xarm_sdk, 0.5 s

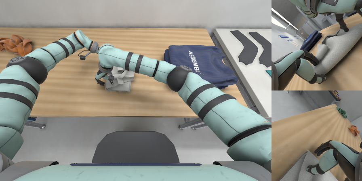R 448 162 832, -1 -24 -97, 4 97 -24, 43, tips 13 12 105, 17 67 105, 4 67 106. L 601 151 833, -2 -28 -96, 9 96 -28, 40, tips 13 -13 104, 18 -66 105, 4 -66 105. Base. Head 0 53. Camera 152 2 1312, 46 0 -89, 0 -100 0
right.set_servo_cartesian([448.3, 162.4, 832.3, -166.2, -0.3, 177.7])
right.set_gripper_position(450)
right.move_thumb(12.8, 12.0, 104.7)
right.move_index(17.5, 67.2, 105.4)
right.move_middle(3.5, 67.3, 105.5)
left.set_servo_cartesian([601.1, 151.4, 833.4, -163.9, 0.3, 174.7])
left.set_gripper_position(420)
left.move_thumb(12.7, -13.4, 104.4)
left.move_index(17.7, -65.6, 105.3)
left.move_middle(3.5, -66.1, 105.4)
base.move(0.0, 0.0, 0.0)
head.move(0.0, 52.7)

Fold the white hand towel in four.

right.set_servo_cartesian([448.0, 161.7, 821.8, -166.2, -0.3, 177.6])
right.set_gripper_position(453)
right.move_thumb(13.0, 11.6, 104.7)
right.move_index(17.4, 67.4, 105.4)
right.move_middle(3.5, 67.2, 105.5)
left.set_servo_cartesian([601.2, 150.6, 820.9, -163.9, 0.3, 174.7])
left.set_gripper_position(421)
left.move_thumb(12.8, -13.4, 104.4)
left.move_index(17.7, -65.9, 105.1)
left.move_middle(3.5, -65.9, 105.4)
base.move(-0.1, 0.1, 0.0)
